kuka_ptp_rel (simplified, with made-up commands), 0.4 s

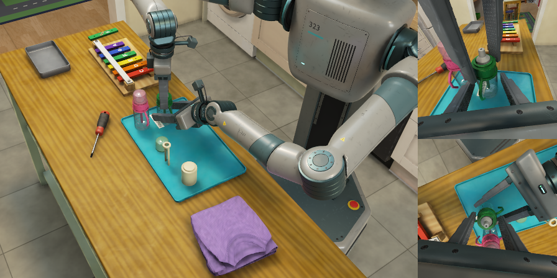R joints 89 72 -85 133 92 -93 109, 431 -361 104, 0 0 -100, 74 67 0, 58. L joints 75 -2 -100 100 48 -26 29, 430 -362 48, -2 -86 -50, -100 2 0, 65. Torso joints 566. Camera 1188 387 1002, -56 -42 -71, -63 77 4

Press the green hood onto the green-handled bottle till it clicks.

R: PTP_REL {A1 0.59, A2 -0.03, A3 0.41, A4 0.00, A5 0.79, A6 -0.60, A7 0.07}
L: PTP_REL {A1 0.20, A2 0.57, A3 0.12, A4 0.74, A5 0.03, A6 -0.16, A7 0.09}
L: GRIP(68.0)
